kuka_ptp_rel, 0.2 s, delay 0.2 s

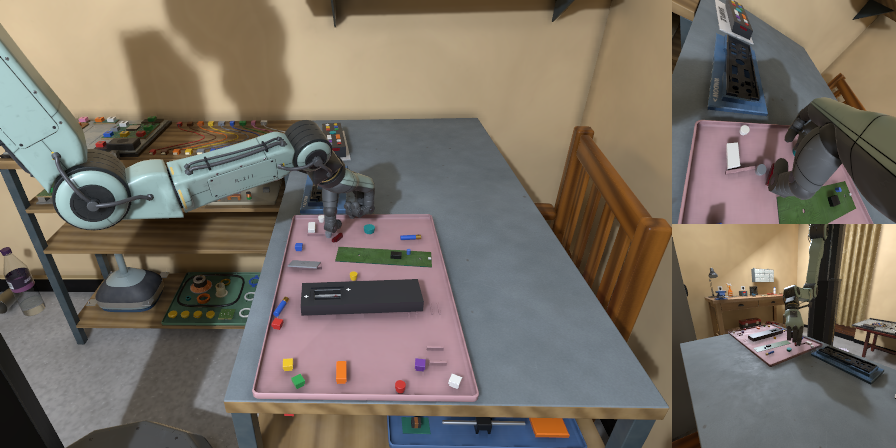R joints -11 13 84 18 -63 -30, 628 186 827, 1 1 -100, 79 62 2, 19, tips 22 29 129, 23 83 131, 8 52 90, -14 48 80. Torso joints 725. Camera 433 -659 1359, 17 84 -52, 98 -22 -3

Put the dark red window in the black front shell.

PTP_REL {A1 0.39, A2 -0.87, A3 1.26, A4 0.17, A5 -0.48, A6 -0.28}
GRIP(18.9)
